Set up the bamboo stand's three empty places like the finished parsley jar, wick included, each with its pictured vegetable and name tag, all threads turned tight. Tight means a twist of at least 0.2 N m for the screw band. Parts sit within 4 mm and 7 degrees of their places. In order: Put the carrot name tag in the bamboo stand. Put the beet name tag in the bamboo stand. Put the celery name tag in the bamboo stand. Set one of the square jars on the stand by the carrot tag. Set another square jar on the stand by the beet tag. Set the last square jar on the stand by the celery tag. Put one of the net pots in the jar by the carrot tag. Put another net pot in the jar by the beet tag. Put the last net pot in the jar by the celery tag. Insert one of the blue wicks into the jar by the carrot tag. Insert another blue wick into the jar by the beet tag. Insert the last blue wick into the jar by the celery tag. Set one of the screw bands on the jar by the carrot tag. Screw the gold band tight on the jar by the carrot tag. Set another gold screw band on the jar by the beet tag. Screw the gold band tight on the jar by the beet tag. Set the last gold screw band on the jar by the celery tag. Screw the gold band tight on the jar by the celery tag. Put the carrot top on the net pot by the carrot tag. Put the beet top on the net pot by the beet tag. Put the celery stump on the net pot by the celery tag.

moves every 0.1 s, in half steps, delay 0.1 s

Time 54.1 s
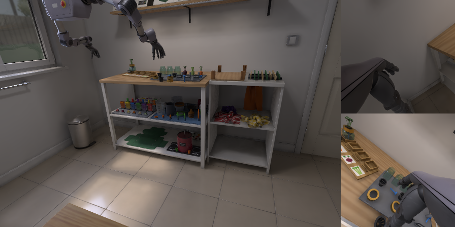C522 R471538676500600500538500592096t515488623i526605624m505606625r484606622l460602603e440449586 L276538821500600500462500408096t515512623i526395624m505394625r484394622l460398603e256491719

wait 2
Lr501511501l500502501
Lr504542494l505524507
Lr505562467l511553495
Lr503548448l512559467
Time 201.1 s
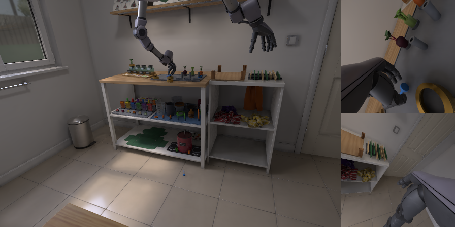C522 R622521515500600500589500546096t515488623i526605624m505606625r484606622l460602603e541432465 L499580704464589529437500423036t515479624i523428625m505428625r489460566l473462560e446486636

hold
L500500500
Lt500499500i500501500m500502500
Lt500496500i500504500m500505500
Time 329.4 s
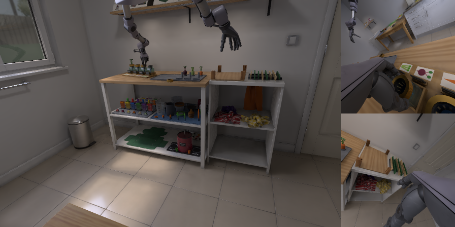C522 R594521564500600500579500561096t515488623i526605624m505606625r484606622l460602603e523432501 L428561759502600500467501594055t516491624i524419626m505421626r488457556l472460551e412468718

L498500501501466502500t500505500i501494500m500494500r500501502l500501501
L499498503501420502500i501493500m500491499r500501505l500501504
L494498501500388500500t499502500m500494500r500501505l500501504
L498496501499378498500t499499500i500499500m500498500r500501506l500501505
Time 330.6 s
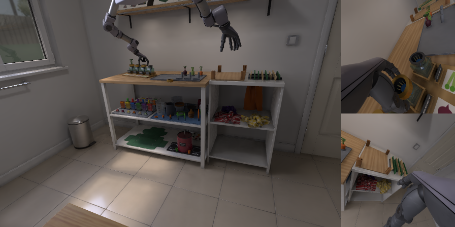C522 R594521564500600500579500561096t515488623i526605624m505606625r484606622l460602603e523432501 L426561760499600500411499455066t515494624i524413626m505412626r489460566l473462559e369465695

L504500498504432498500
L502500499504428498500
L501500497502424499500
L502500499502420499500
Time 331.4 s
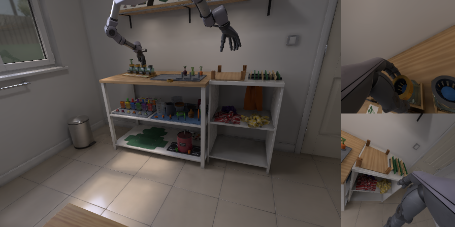C522 R594521564500600500579500561096t515488623i526605624m505606625r484606622l460602603e523432501 L426561759500600499503499400066t515494624i524413626m505412626r489460566l473462559e380478677

L502500499501380502500t500495500i500504500m500504500
L502500499501378502500t500494500m500505500
L501500497499378503500t500499500i500504500m500505500
L502498499498382501500i500504500m500505500
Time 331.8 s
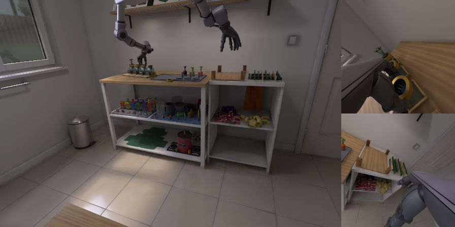C522 R594521564500600500579500561096t515488623i526605624m505606625r484606622l460602603e523432501 L426561759500600500578500437060t515491624i524416626m505416626r489460566l473462559e400485680

L502498499498414501500i500505500m500505500
L500498500497460504500i500505500m500505500
Li500505500m500501500
Li500505500
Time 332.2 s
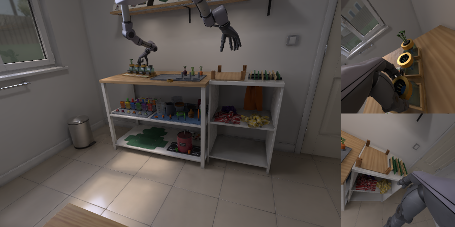C522 R594521564500600500579500561096t515488623i526605624m505606625r484606622l460602603e523432501 L426561759500600500600500492056t515492624i523421626m505421626r489460566l473462559e413484690

Lt501493500i500502499m500503499
L500500500499502498500t501485499i500505499m500507498r500500498l500500498
L500502500499534498500t501478498i499509499m500510498r500500497
L498502501500580500500t501479498i499511499m500510498r500500497l500500497
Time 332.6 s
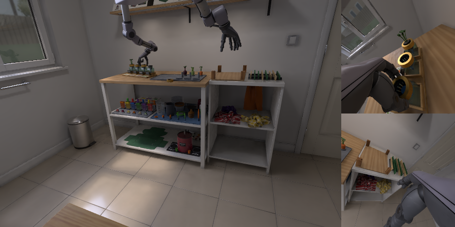C522 R594521564500600500579500561096t515488623i526605624m505606625r484606622l460602603e523432501 L426561759500600499599500485052t515490624i523422625m505423625r489460564l473462558e412484689

L499502498502612499500t501478497i499512498m500512497r500500497
L498502501502620499500r500500497l500500498
L498502501500620500500r500500497l500500498
L500502500500624500500r500499497l500500498
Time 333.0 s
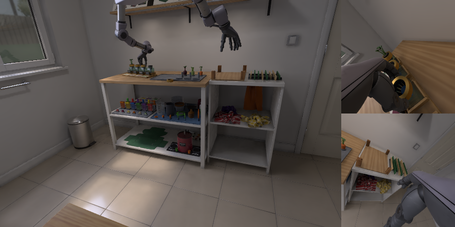C522 R594521564500600500579500561096t515488623i526605624m505606625r484606622l460602603e523432501 L426561759499600500566500424052t515490624i523423625m505423625r489460560l473462555e399485680

L500500500501624497500
L499502498501622497500r500499498l500499498
L499500498501608497500
L499500498502594499500
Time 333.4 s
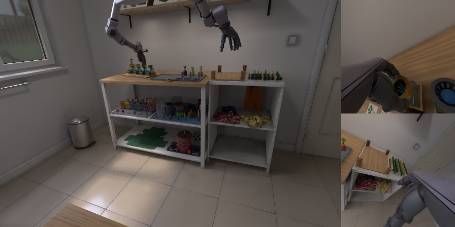C522 R594521564500600500579500561096t515488623i526605624m505606625r484606622l460602603e523432501 L427561760499600500485500401052t515490624i523423625m505423625r488459557l473462553e380478677

L499500498499580498500r500499499l500499498
L498502501499574498500
L498502501500570500500
L497502499500568500500
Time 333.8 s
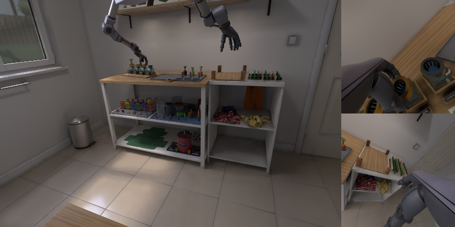C522 R594521564500600500579500561096t515488623i526605624m505606625r484606622l460602603e523432501 L427561760500600501434501425052t515490624i523423625m505423625r488458556l472460551e371471683

L497502499498568501500
L497502499498570501500
L499502498498572501500
L497500499497574499500
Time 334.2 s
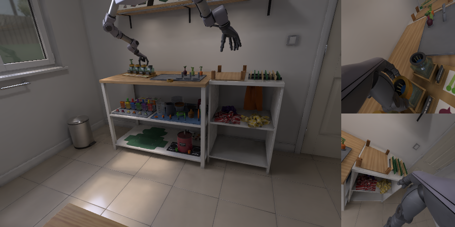C522 R594521564500600500579500561096t515488623i526605624m505606625r484606622l460602603e523432501 L427561760499600502406500465052t515490624i523423625m505423625r488458556l472460551e369465695

L497502499497586499500
L497502499498604501500
L498500501498616501500t499479497r500499499l500499500
L498502501498624501500
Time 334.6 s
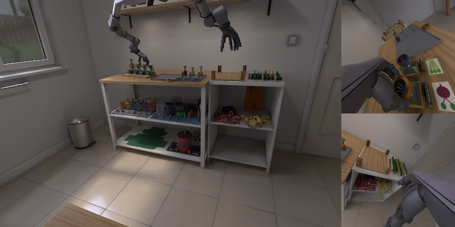C522 R594521564500600500579500561096t515488623i526605624m505606625r484606622l460602603e523432501 L427561759500600501408500539052t515489624i523422625m505423625r488457556l472460551e384466709

L500502500498608501500
L499500498498582501500
L496500497499566503500i499513498m500509498
L495500498499562503500
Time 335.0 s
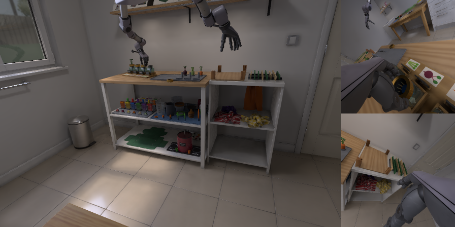C522 R594521564500600500579500561096t515488623i526605624m505606625r484606622l460602603e523432501 L428561759502600501445501583051t516489624i523422625m505424625r488457555l472460551e402469716

L495500498499544503500
L495500498499524503500
Lt495480497i499514498
hold
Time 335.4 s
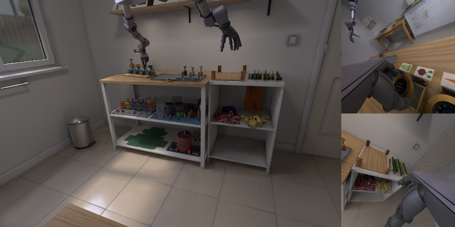C522 R594521564500600500579500561096t515488623i526605624m505606625r484606622l460602603e523432501 L428562759502600500467501594051t518489624i523421625m505425625r488457555l472460551e413468719

Li499513498
Lt498491499i500506499m500504499
Lt501500500i500499500m500501500
Lt501501500m500499500
hold
Lt500501500i500499500
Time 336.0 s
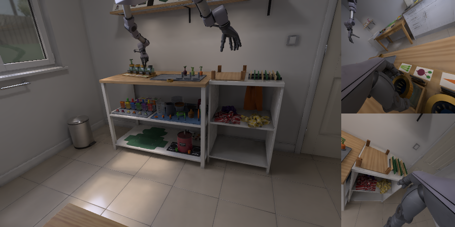C522 R594521564500600500579500561096t515488623i526605624m505606625r484606622l460602603e523432501 L427562759501600500468501595055t517491624i524419625m505422625r488457555l472460551e413468718

Lt500501500i500498500m500500499
Lt500505500i500495500m500496500r500501501l500500501
Lt499503500m500492500r500502505l500501504
Lt498501500m500492500l501503505
Lt498498500m500496500r500501505l501502506
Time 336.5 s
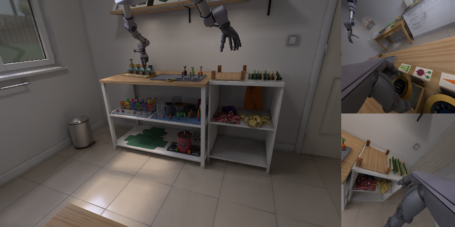C522 R594521564500600500579500561096t515488623i526605624m505606625r484606622l460602603e523432501 L427562759501600500468501595064t517494624i524415625m505416625r488458559l472460553e413468718

Lm500500501r500501505
Lt499498500m500501500r500501505l500500503
Lm500501500
hold
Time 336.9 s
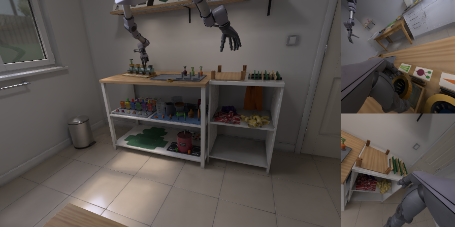C522 R594521564500600500579500561096t515488623i526605624m505606625r484606622l460602603e523432501 L427562759501600500468501595063t515492624i524415625m505414625r489460565l473462559e413468718

hold
L501488502t500503500i500497500m500497500
L501470502
L498454501m500498500
L497446499
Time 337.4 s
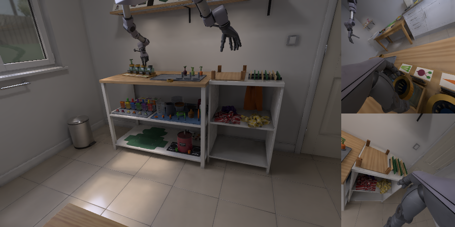C522 R594521564500600500579500561096t515488623i526605624m505606625r484606622l460602603e523432501 L427559759501600500468500595067t515494624i524413625m505412625r489460566l473462559e409469717

L499452498
L499464498
L501480497
hold
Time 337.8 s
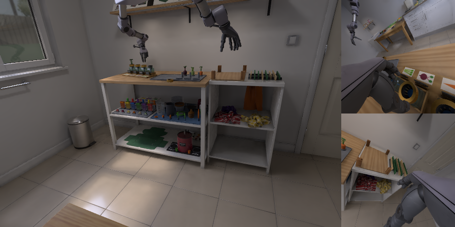C522 R594521564500600500579500561096t515488623i526605624m505606625r484606622l460602603e523432501 L427549759501600500468500595068t515495624i524412625m505412625r489460566l473462559e397467716

hold
hold
B499495497
B496483489
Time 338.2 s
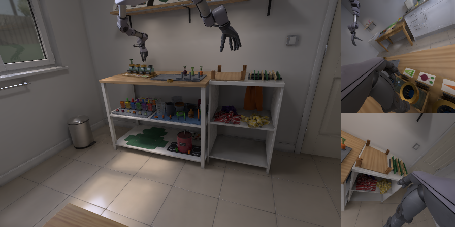C522 R594521564500600500579500561096t515488623i526605624m505606625r484606622l460602603e523432501 L427548759501600500468500595068t515495624i524412625m505412625r489460566l473462559e397467716

B492467480
B489457474
B489456474
B491466479
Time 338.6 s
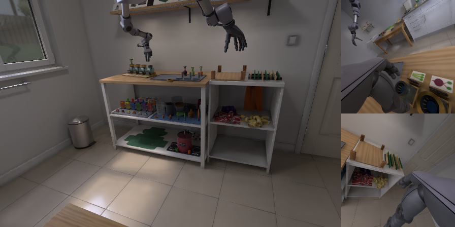C522 R597521542500600500583500556096t515488623i526605624m505606625r484606622l460602603e522432487 L441548746501600499473501596068t515495624i524412625m505412625r489460566l473462559e406467707

B495481489
hold
hold
hold
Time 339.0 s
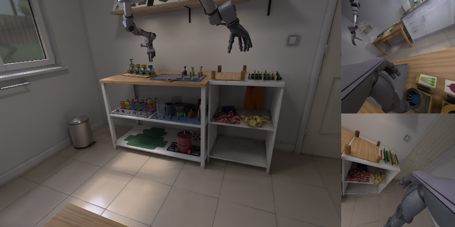C522 R597521532500600500584500554096t515488623i526605624m505606625r484606622l460602603e521432475 L448548740501600500476500597068t515495624i524412625m505412625r489460566l473462559e414467699

hold
L500500500
hold
hold
L510504484500496500500t500502500i500498500m500498500
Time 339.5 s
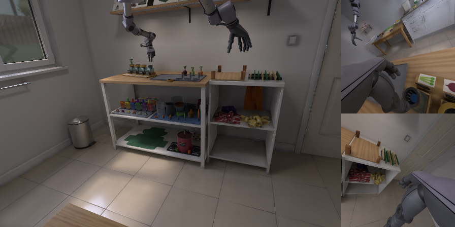C522 R597521532500600500584500554096t515488623i526605624m505606625r484606622l460602603e521432476 L448548740501600500476501597068t515495624i524412625m505412625r489460566l473462559e414467700

L521510467500490500500t500503500i500497500m500497500
L537522441500484500500
L549528424500480500500
L559532405500476500500
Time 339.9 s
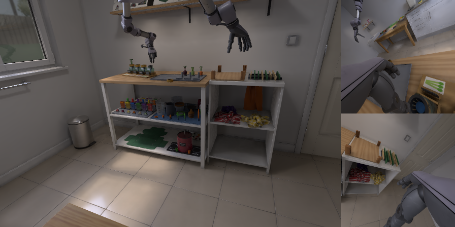C522 R597521532500600500584500554096t515488623i526605624m505606625r484606622l460602603e521432476 L455552730500600500466500594073t515497624i525409625m505409625r489460566l473462559e409471694

L563532399500472500500
L565534398499470498500
L565534398499472498500
L566534395500472500500
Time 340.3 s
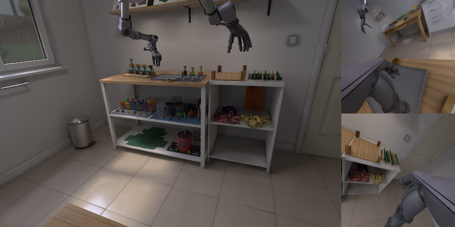C522 R597521532500600500584500554096t515488623i526605624m505606625r484606622l460602603e521432476 L466558711500600500450500587073t515497624i525409625m505409625r489460566l473462559e407476683

L566534395500472500500
L566536395500470500500
L567534397500470500500
L565534398500472500500
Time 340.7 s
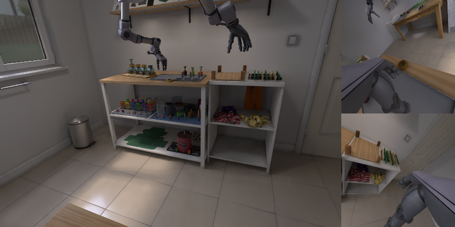C522 R597521532500600500584500554096t515488623i526605624m505606625r484606622l460602603e521432476 L480565689500600500433500574073t515497624i525409625m505409625r489460566l473462559e411485663

L566532400501472497500
L559532405500474500500
L555530409500476500500
L544522435502482499500
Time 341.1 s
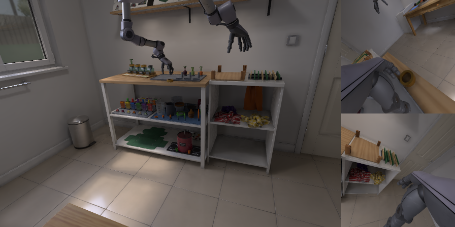C522 R597521532500600500584500554096t515488623i526605624m505606625r484606622l460602603e521432476 L493572669500600500420500560073t515497624i525409625m505409625r489460566l473462559e420488641

L528514454500488500500
L512506478500494500500
L504502494
hold
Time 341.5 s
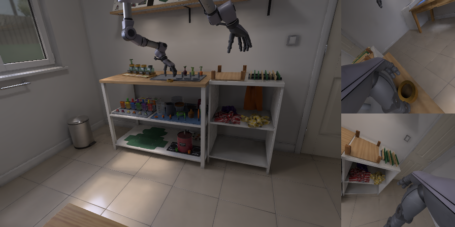C522 R597521532500600500584500554096t515488623i526605624m505606625r484606622l460602603e521432476 L498575661500600500416500554073t515497624i525409625m505409625r489460566l473462559e426488631

hold
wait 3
L500520500t500495500i500504500m500504500
L499540498t500494500i499505500m500505500
L499548498t500494500i499505500m500505500
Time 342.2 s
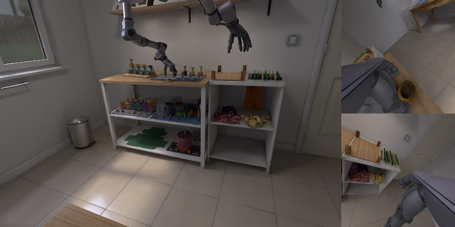C522 R597521532500600500584500554096t515488623i526605624m505606625r484606622l460602603e521432476 L498576661500600500416500554071t515497624i524410625m505410625r489460566l473462559e426488632

L500542500t500495500i499505500m500505500
L500526500t500495500i500505500m500505500
Lt500495500i500505500m500505500
Lt500496500i500505500m500505500
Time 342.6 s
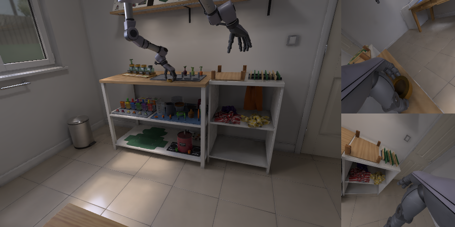C522 R597521532500600500584500554096t515488623i526605624m505606625r484606622l460602603e521432476 L498585661500600500416500554057t515489624i524417625m505417625r489460566l473462559e429488635

Lt500501500i500501500m500505500
Lt500497500i500501500m500501500
Lt501489499i500504499m500502499r500500499l500500499
Lt501482498i499507499m500505498r500500497l500500497
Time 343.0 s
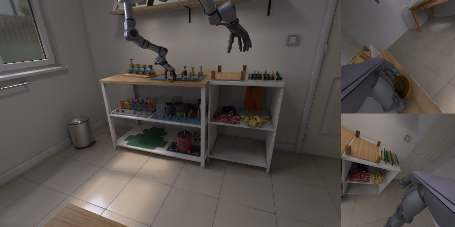C522 R597521532500600500584500554096t515488623i526605624m505606625r484606622l460602603e521432476 L498585661500600500416500554055t515490624i524419625m505420625r489460566l473462559e429488635

Lt501482498i499509499m500508498
Lt501482498i499510500m500509499r500500497l500500498
Lr500500497l500500498
L500498500i499510499m500509498l500500498
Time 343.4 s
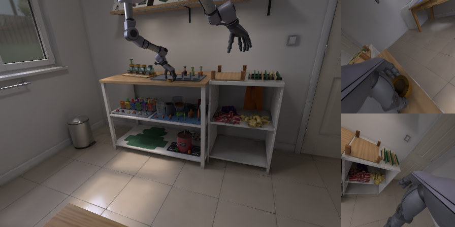C522 R597521532500600500584500554096t515488623i526605624m505606625r484606622l460602603e521432476 L498585661500600500416500554052t514486624i524419625m505420625r489460562l473462556e429488635

L500482500t502482498r500500497l500500498
L499468503500498500500
L494462510500488500500r500499497l500499498
L489468519500476500500
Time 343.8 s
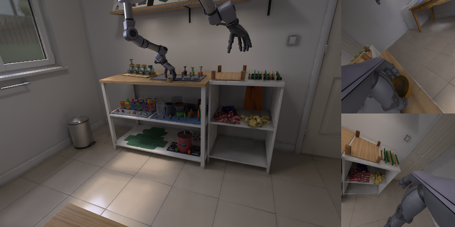C522 R597521532500600500584500554096t515488623i526605624m505606625r484606622l460602603e521432476 L498580661500600500415500553052t514487624i524420625m505421625r489460558l473462554e426488633

L479474533500458500500
L470480547500442500500r500499499l500499498
L462480557500428500500
L460478563500418500500
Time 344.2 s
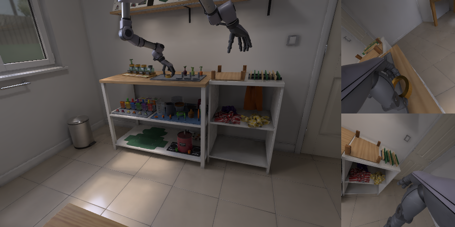C522 R597521532500600500584500554096t515488623i526605624m505606625r484606622l460602603e521432476 L494575667500600500404500528052t514487624i524420625m505421625r488458557l472461552e419487631

L458476568502414499500
L458478568502414499500
L459478565502416499500
L461478565503416501500
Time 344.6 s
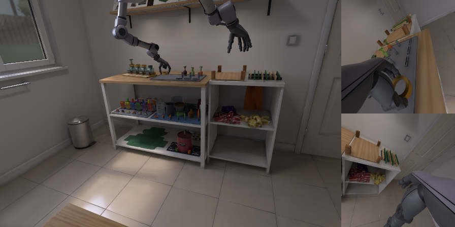C522 R597521532500600500584500554096t515488623i526605624m505606625r484606622l460602603e521432476 L485571681500600499405500469052t514487624i524420625m505421625r488458556l472460551e410484627

L461478565503416501500
L462478566503416501500
L458478568501416502500
L458478568501414502500
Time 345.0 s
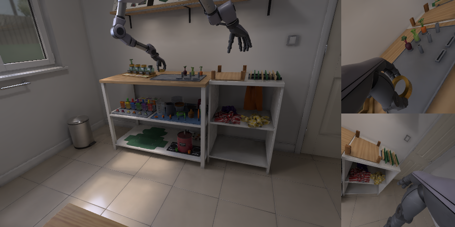C522 R597521532500600500584500554096t515488623i526605624m505606625r484606622l460602603e521432476 L477566694500600499438500421052t514487624i524420625m505421625r488458556l472460551e407483627

L458476568503414501500
L459476570503412501500
L458478568501414502500
L458478568499414503500
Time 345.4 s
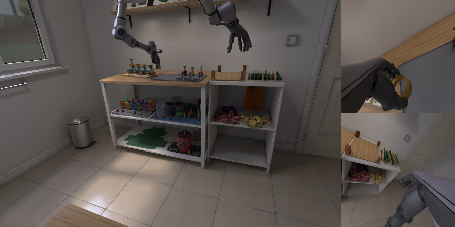C522 R597521532500600500584500554096t515488623i526605624m505606625r484606622l460602603e521432476 L468561708501600500495500400052t514487624i524420625m505421625r488458556l472460551e409485633

L458478568500414504500
L457476571500414504500
L459476570499412503500
L457478569499412503500
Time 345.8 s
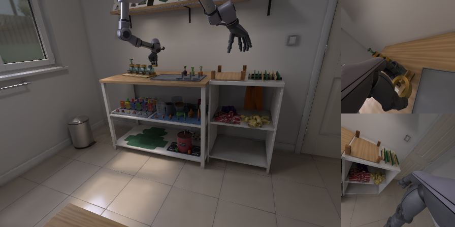C522 R597521532500600500584500554096t515488623i526605624m505606625r484606622l460602603e521432476 L460557722501600500553500415052t514487624i524420625m505421625r488458556l472460551e415487646

L458482568499414503500
L459490565497416504500t503481497r500499499l500499500
L464494557497426504500
L472496546498442501500
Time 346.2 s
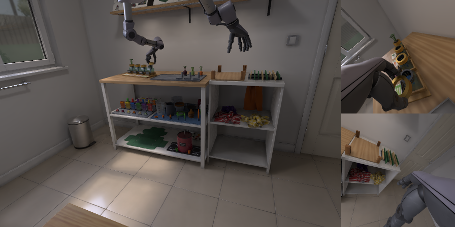C522 R597521532500600500584500554096t515488623i526605624m505606625r484606622l460602603e521432476 L450553737500600500595500468051t515487624i524420625m505421625r488457556l472460551e423485670

L480504531498460501500
L486510521498472501500
L493508513498484501500
hold
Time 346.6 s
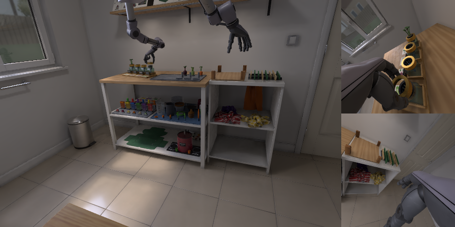C522 R597521532500600500584500554096t515488623i526605624m505606625r484606622l460602603e521432476 L447554743500600500600500493051t515487624i524419625m505421625r488457555l472459551e427483677

hold
hold
hold
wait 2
L496504500502500490500t501480497i499511499
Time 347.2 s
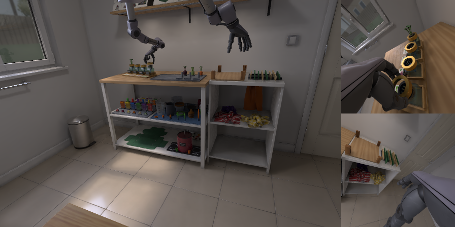C522 R597521532500600500584500554096t515488623i526605624m505606625r484606622l460602603e521432476 L446554744500600499600500495051t515487624i524419625m505421625r488457555l472459551e427482678

L491506500501500479500t501479497
L485506501500500473500m500509499
L489506501499500471500
L491510500498500479500
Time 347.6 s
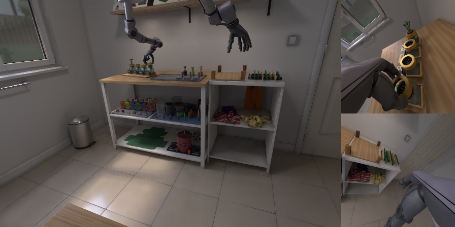C522 R597521532500600500584500554096t515488623i526605624m505606625r484606622l460602603e521432476 L445555744512599500599488495051t515486624i524419625m505420625r488457555l472459551e420482678

L496512500499500489500
L504510500500500496500
L509506500
L509502500499500507500
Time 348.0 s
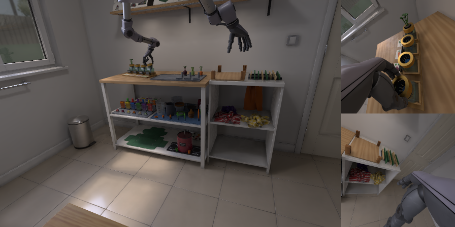C522 R597521532500600500584500554096t515488623i526605624m505606625r484606622l460602603e521432476 L445557744522598499598478496051t515486624i524419625m505420626r488457555l472459551e414480679

L506504499499500516500
L509504500502500521500
L507504501502500521500
L506504499502500521500
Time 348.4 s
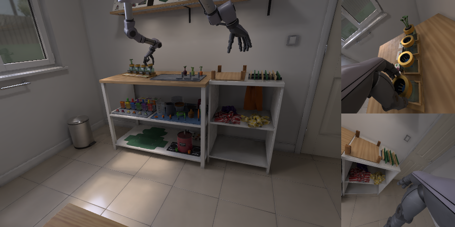C522 R597521532500600500584500554096t515488623i526605624m505606625r484606622l460602603e521432476 L446558744511599500599489496051t515486624i524419625m505420626r488457555l472459551e424482678

L506504499501500520500
L504506498500500513500
L500506500
hold
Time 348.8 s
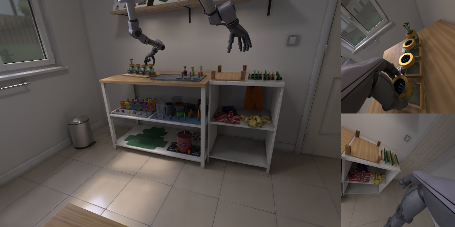C522 R597521532500600500584500554096t515488623i526605624m505606625r484606622l460602603e521432476 L447559744500600500600500495051t515486624i524419625m505420626r488457555l472459551e431483678

L498500501
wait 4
Lm500510498
hold
hold
L500504500
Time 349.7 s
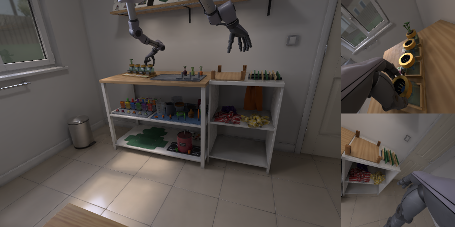C522 R597521532500600500584500554096t515488623i526605624m505606625r484606622l460602603e521432476 L446560744500600500600500496051t515486624i524419625m505420626r488457555l472459551e431483678

L499506498500508500500
L500506500500550500500
L497504499502594499500
L496506497500618500500
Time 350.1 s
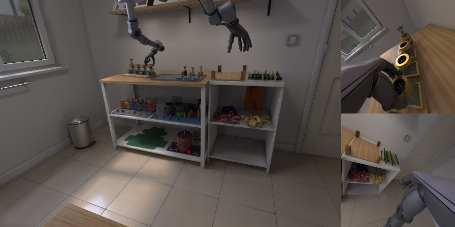C522 R597521532500600500584500554096t515488623i526605624m505606625r484606622l460602603e521432476 L446560744499600500593501464051t514486624i524419625m505420626r488457555l472459551e424484672

L497504499500626500500
L498504501499628498500
L497504499501628497500
L497504499501628497500
